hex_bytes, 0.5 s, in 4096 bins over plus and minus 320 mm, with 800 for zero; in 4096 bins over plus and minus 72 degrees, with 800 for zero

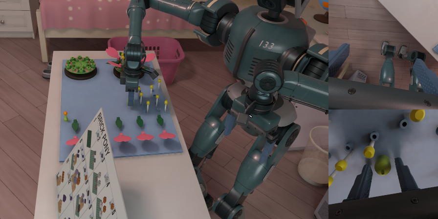R -50 823 1110, -1 100 0, 6 0 -100, 40. L 271 600 656, 0 100 0, -64 0 77, 110. Base. Camera 858, 6 61 79, 99 -10 0

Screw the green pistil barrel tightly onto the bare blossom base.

800800800800800800FFF800800800800800800000800800800
